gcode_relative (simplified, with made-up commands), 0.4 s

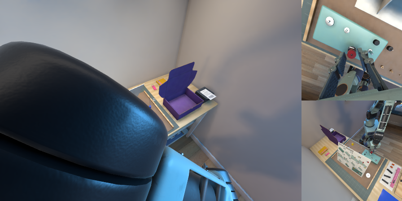R 82 445 943, 0 0 -100, 100 1 0, 37. Base. Camera -6 158 1525, 63 19 -75, 29 -96 0

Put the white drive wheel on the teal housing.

G91 G1 X1.6 Y-1.3 Z-0.5 A0.2 B0.5 C36.0 S36.9
